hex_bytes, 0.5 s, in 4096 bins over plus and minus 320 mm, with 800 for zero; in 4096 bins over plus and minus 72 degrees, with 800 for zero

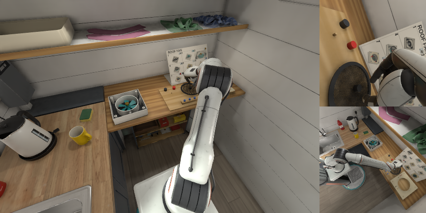R 272 645 881, 32 90 31, -67 -3 75, 19, tips 21 38 177, 22 95 178, 9 62 105, -14 57 94, -30 55 85. Camera 725, 0 73 68, 100 0 0

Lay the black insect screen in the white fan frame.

87F7FF8C180D8027EAEB580B8377F280A7C77F38017FE7F98008007F58018007F8
